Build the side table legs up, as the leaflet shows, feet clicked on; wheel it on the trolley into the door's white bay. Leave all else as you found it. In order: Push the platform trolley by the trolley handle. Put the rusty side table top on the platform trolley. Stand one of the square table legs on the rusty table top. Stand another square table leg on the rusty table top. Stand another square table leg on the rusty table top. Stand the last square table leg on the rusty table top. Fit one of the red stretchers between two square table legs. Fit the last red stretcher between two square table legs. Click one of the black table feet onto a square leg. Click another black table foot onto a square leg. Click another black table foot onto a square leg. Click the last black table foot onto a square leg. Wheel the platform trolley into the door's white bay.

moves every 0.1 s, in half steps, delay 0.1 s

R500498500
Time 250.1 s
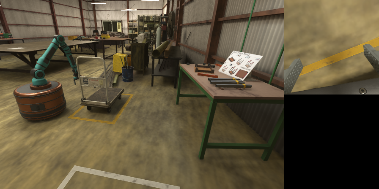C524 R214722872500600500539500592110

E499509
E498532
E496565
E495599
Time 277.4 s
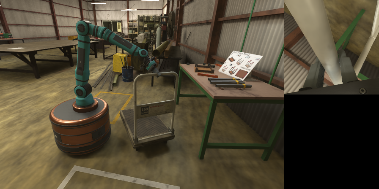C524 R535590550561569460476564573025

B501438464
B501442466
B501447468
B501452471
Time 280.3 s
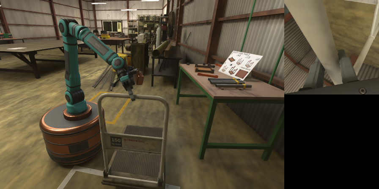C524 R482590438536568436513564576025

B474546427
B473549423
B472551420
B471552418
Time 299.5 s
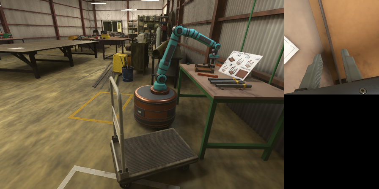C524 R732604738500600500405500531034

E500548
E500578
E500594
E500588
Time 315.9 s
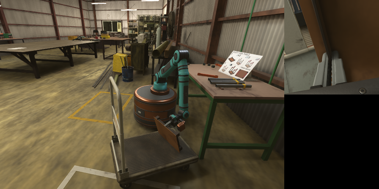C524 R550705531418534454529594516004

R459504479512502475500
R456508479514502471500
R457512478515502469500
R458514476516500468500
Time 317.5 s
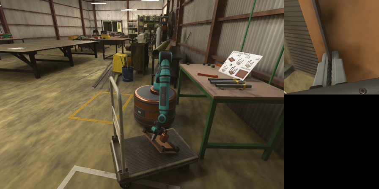C524 R522732516463591480579542544004

R487532495515500472500
R490532497515500472500
R492532498514500474500
R494530499515500474500
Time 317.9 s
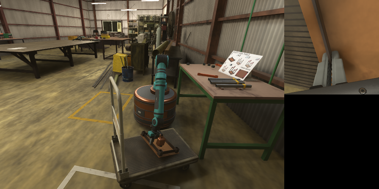C524 R519741514477597488585526547004

R496522498513500477500
R498516499511500481500
R500510500508500482500
R501510503509502484500
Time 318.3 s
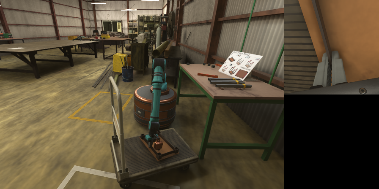C524 R518749513490599495587511548004

R502508501507502483500
R502504501506502485500
R502498501504502489500
hold
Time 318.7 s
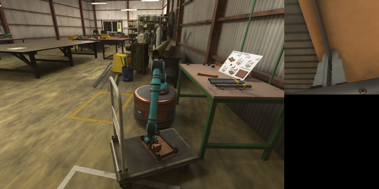C524 R517753513497600499587504548004

hold
hold
hold
R502498501500500496530
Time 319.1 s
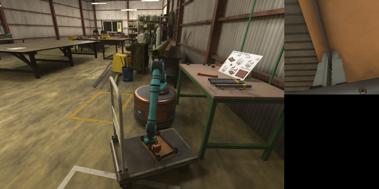C524 R517754513498600499587502549004

R502496501
R501500503
R501498503
R501480503
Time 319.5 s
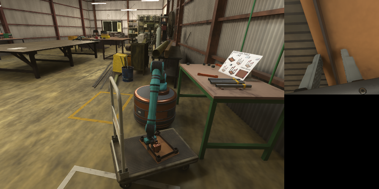C524 R517753513499600499587501549034

R502458501
R502438501
R502424501
R499406502
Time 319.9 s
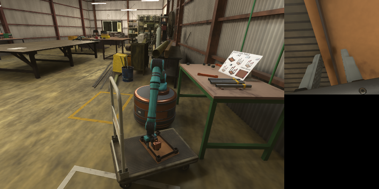C524 R518746513500600499587501548034

R499392502
R500382500
R500382500
R502400501
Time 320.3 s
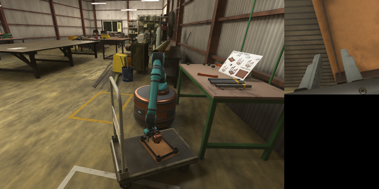C524 R518723513500600499587501548034

R501424503
R502456501
hold
R500494500
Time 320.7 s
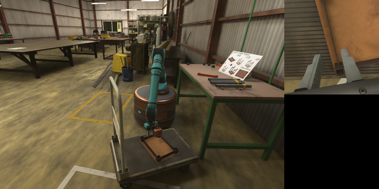C524 R518713513500600500587500548034

hold
hold
R521476503495508502513
R547452506486514504500
R573426508478522507500
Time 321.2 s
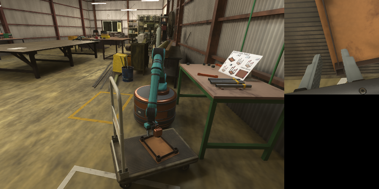C524 R518713513500600499588501547045

R586414512474524507500
R594408512472526505500
R594408512473526502500
R593408514475526500500
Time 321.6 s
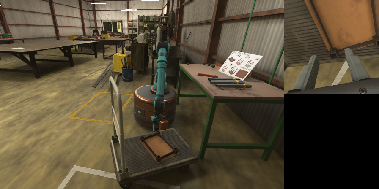C524 R535696515494598482594512531047

R594408513475526499500
R595408515476524496500
R595408515476524495500
R595410517479524493500
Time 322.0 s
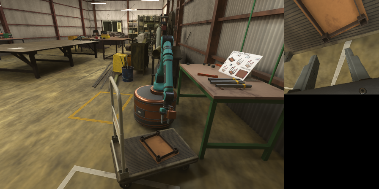C524 R553680517491594468598514513047

R595408518481524492500
R595410520481524491500
R596408520482524490500
R596410522482526488500
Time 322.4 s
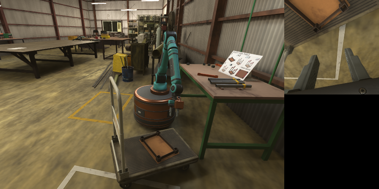C524 R571663521489590457599510496047

R596412522483526489500
R595414524483524488500
R597414526484524486500
R599414528483524487500
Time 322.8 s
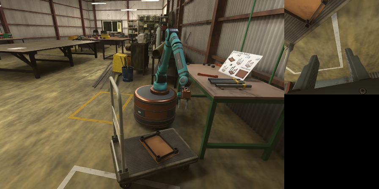C524 R586649524488586451598503481047

R599416529485526487500
R599420529486526487500
R600422531487528485500
R602422533488528485500
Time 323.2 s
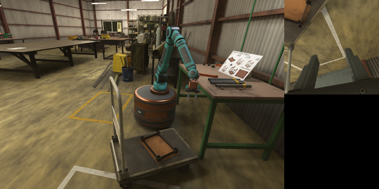C524 R607632530486581444593491464047

R603424533490528487500
R603428536492530488500
R604432535493532488500
R606434538496532489500
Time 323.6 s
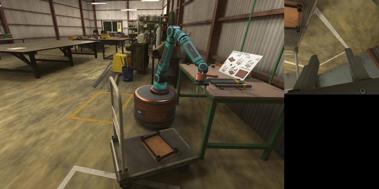C524 R627619536482579441583481448047

R608438539498532489500
R608442542502534489500
R610446544504534489500
R610452545506536489500
